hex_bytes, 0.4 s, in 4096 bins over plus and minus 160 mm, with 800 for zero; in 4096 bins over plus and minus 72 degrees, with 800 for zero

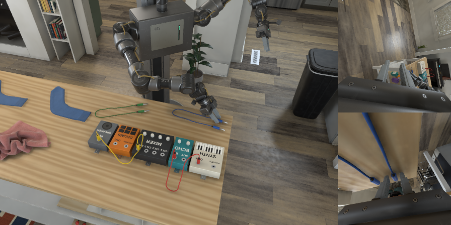R 268 1040 972, 59 77 -26, 40 0 92, 28. L 561 807 1305, 13 64 -76, -57 -58 -58, 28. Base. Camera 1058, 0 71 70, 100 0 0

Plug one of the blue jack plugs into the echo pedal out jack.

807801809800800800FEF800800800800800800BDC800800800
